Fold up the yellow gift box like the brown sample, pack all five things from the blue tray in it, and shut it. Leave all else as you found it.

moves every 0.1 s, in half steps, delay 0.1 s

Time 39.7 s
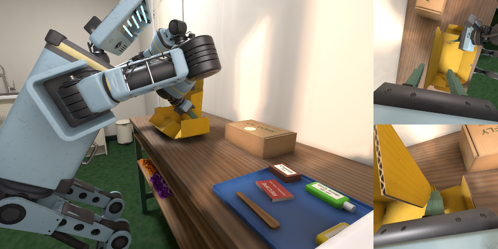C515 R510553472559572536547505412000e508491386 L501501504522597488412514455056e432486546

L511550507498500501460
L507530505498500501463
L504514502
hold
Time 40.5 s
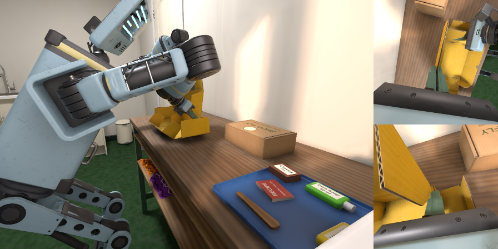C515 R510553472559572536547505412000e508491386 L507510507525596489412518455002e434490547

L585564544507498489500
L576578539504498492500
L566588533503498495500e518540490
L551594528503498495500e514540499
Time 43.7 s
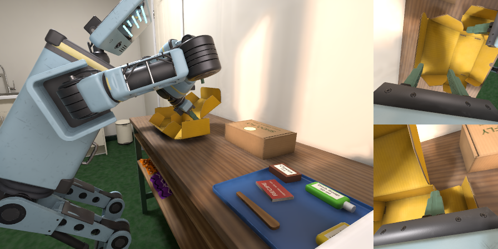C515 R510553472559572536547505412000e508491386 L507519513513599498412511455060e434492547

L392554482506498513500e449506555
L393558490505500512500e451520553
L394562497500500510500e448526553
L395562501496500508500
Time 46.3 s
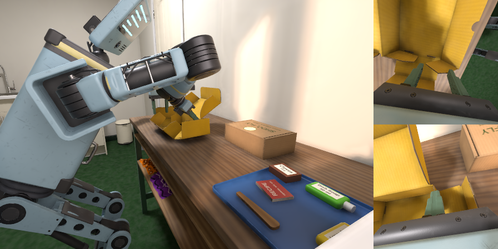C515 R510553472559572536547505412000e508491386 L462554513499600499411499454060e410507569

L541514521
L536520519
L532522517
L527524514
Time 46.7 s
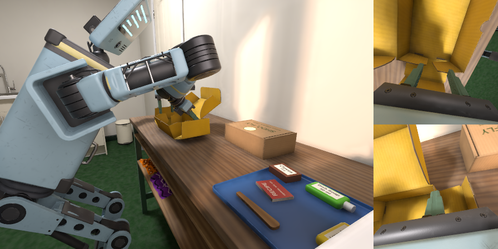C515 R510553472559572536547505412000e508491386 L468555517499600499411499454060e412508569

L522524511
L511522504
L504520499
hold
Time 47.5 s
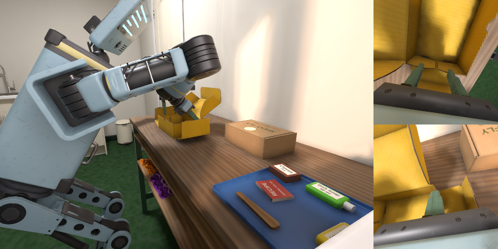C515 R510553472558574534547504412000e508490386 L473557519499600499411499455059e414509568

R475452482472502541540
R471462477473500543540
R473478476474500544540
R478490474476500546540
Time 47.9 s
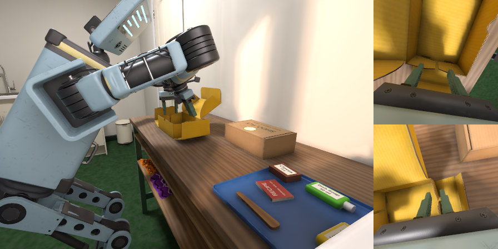C515 R505545467531594516545500411036e506485385 L473557518500600500411500454059e414509568

R506504466483500548540e508522481
R533518465491500546540
R531552477500500531538
R511584494505500512500
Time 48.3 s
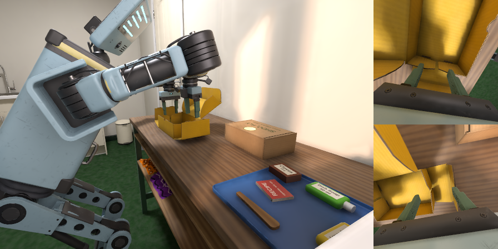C515 R507547460499600507545507411094e509493380 L473557518500600500411500454059e414510568

R497598503504500502500e510546497
R495588507503500500500e507538505 Le500504500
R493554514504500502500
R492518519505500503500
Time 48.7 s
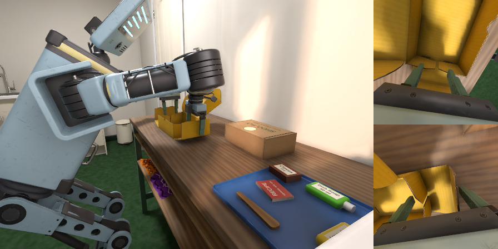C515 R507564460496599509545510411110e510500380 L473557518500600500411500454059e414509568

R493494516509500505500
R496484511514500507500
R495474512518500509500
R492464519522500511500
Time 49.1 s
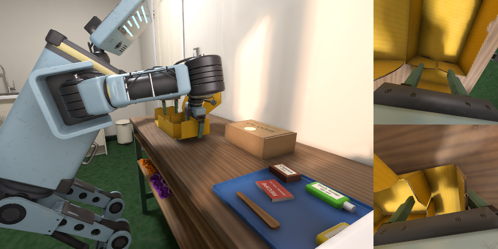C515 R505564463491598517544519412110e511503377 L473557518500600500411500454059e414509568

R489458525526500512500
R488454526528500516500 L497520500
R486454530532498517500e498512473
R487456531532500517500e498512476
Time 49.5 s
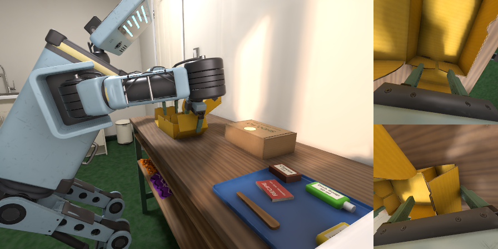C515 R503555468482592535541540418110e510505371 L473557518500600500411500454059e414509568

R486462530531500516500e498516476
R486470527531500516490
R492484519527500514500
R498500507520500512470
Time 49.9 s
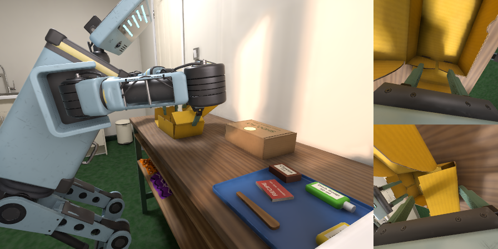C515 R500547474473579555536562430100e510509367 L473557518500600500411500454059e414509568

R505516493512500508500
R509526485505500503466
R510524484
R507516489500500500484
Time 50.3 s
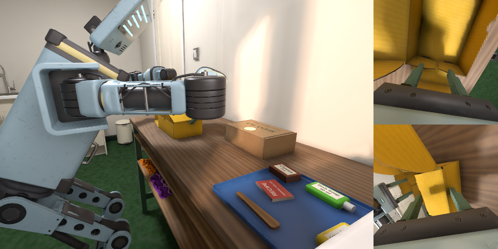C515 R501551472469573561533568435054e509514362 L473557518501600500411500454059e414509568

R503510495
R500506500496500498500
R498506504478500489500
R498508507461500481500
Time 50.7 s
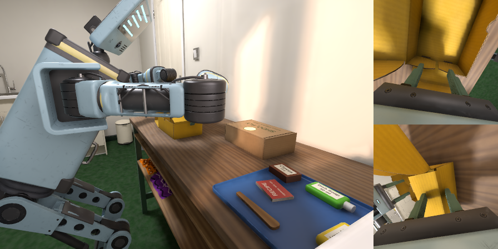C515 R502552470470574560533567434045e509515361 L473557518501600500411500454059e414509568

R499512508453500474500e508434579 Le500506500
R501518504452502470500e503434586 Le500504500
R501522504455502464500e496440586
R503526503463504461500
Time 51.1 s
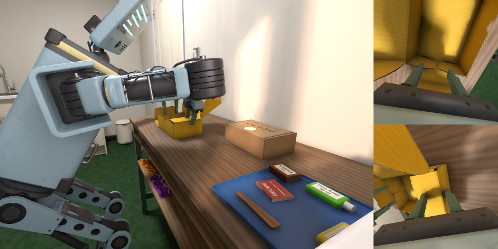C515 R501555472488595530543532415045e510499381 L473557518501600500411501454059e414509568

R505526503474504456500
R507528502486504452496
R506530501501504450500
R507532496512502451494
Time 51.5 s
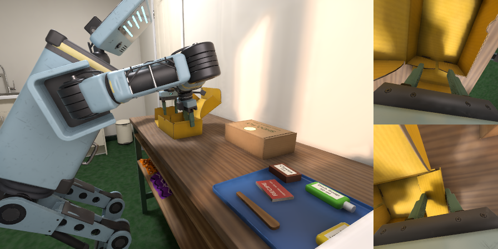C515 R502561472522597514545502411042e508492393 L473557518501600500411501454059e414509568

R507528496518498456500
R509522495521498462482e499502506
R510518490512500477500
R510514484504500492490
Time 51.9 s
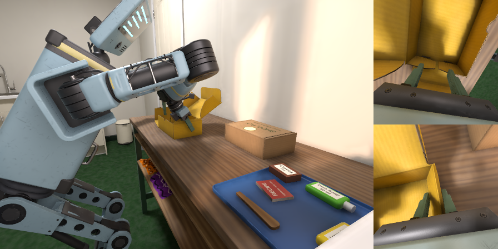C515 R503565471551582526545500411022e508492394 L473557518501600500411501454059e414509568

R508512488498500501490
R506512492497500503492
R506512495
R505512496498502501497
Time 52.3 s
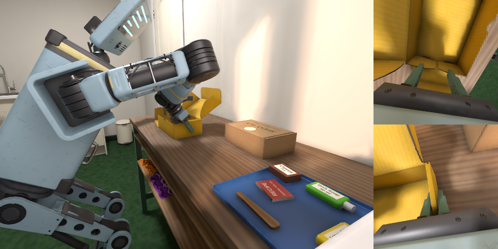C515 R504566470552581527546501411011e508493392 L473557518501600500411501454059e414509568

R505514496
R505516496497500503500
hold
hold
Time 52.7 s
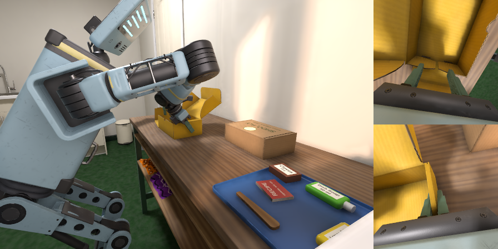C515 R504566470552581527545501411010e508493392 L473557518501600500411501454059e414509568

hold
R505518496
R505520496
R505522496
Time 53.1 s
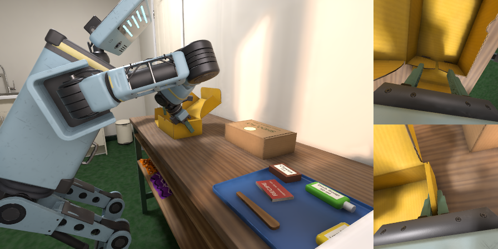C515 R504567470552581526545500411009e508493393 L473557518501600500411501454059e414509568

R505524496
R505526496
R505528496
R506528498
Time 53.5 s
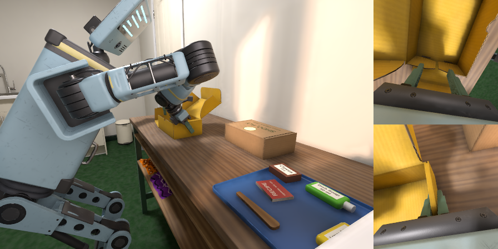C515 R504567470552582526544500410009e508494393 L473557518501600500411501454059e414509568

R506530498500498500500
R506530498
R506532498
hold
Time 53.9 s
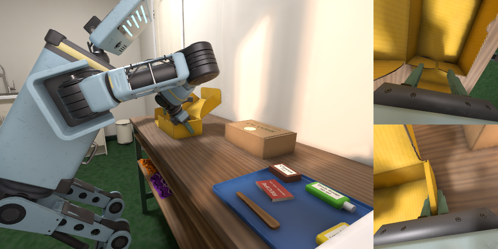C515 R504568470551582525544500410010e508494393 L473557518501600500411501454059e414509568

hold
R507532496497498497500
R507534496495498494500
R508536494492498494500
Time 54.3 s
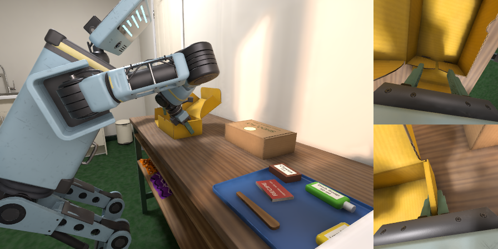C515 R504568470551582524544499410010e508494394 L473557518501600500411501454059e414509568

R509538492492498494500
R511540491491500492500
R511540491491500492500
hold
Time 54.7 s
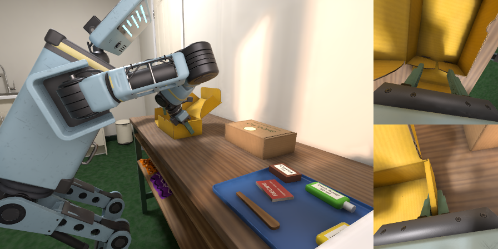C515 R504568470552583523545496411010e508494394 L473557518501600500411501454059e414509568

R511540491
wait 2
R509528495502502496500e503510503 L497486500500500503540
R507516499508502501500e502508493 L496456501500496503540
R507514499507502499500 L498450504500466500540
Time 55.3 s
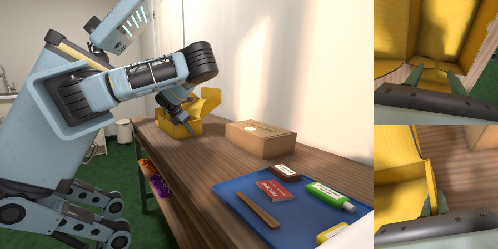C515 R504568470550583524545498411010e508494393 L473555518500600499411499454068e414507568

R507514499 L496468508500432500535
L495482512500416500500
L495482512500416500500
L495482509498416501500e487482503
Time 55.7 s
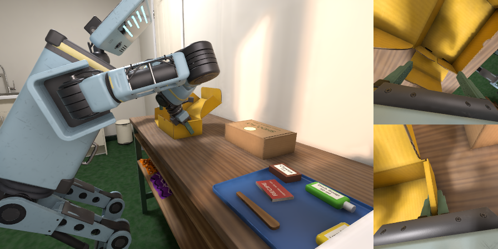C515 R504568470550583525545500411009e508494393 L471548520500600500444500417110e412504568

L496486511498414501500e485478504
L498490520496412501500
L502498527493412501500
L503508529492418499500
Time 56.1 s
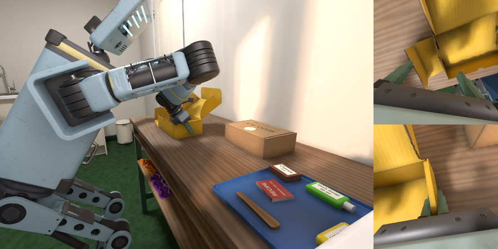C515 R504568470550583525545500410009e508494393 L470544524500600498505498400110e408501570

L503524526490430498500
L503558513490458498500
L503588503493486498500e483536511
L504602499496498498500
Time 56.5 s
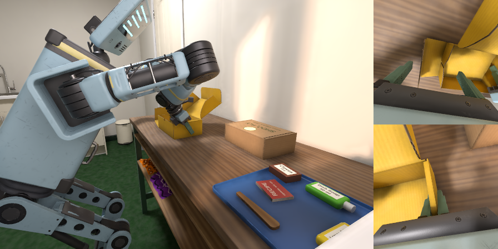C515 R504568470550583525545500410009e508494393 L471550528503600493545492411110e404505572

L505596496497500497500
L508558488496502498500
L510518481495502497500
L510492484491500495500
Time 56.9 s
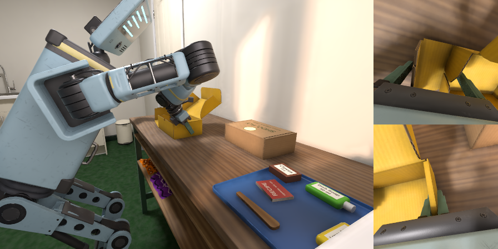C515 R504568470550583525545500410009e508494393 L472569526505599489545488411110e404513573

L507484489486500493500
L507474489482500491500
L509466485478500489500
L512458480474500488500
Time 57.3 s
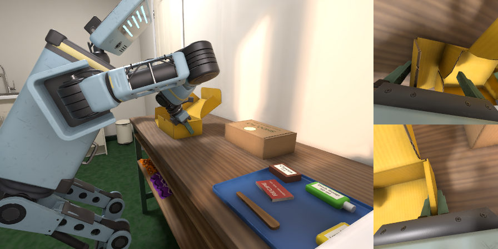C515 R504568470550583525545500410009e508494393 L473565524510598481544478413110e401514574

L513454479473500486500
L515454474472500484500e481500505
L517456470468500483500e481502505
L517462470469500484500
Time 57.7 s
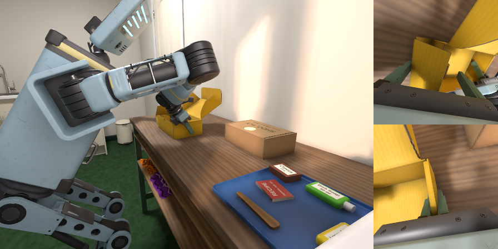C515 R504568470550583525545500410009e508494393 L475556519519590462541457420110e396514575

L514472476470500486490
L510484484473500486500
L506500495478500489474
L499516508488500495500
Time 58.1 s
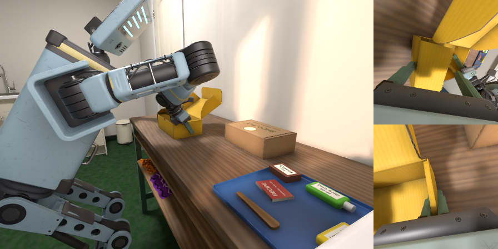C515 R504568469550583525545500410009e508494392 L478549514530576442535435433094e391519577

L494526518496500498466
L493524516
L495518512500500500484
L499510506
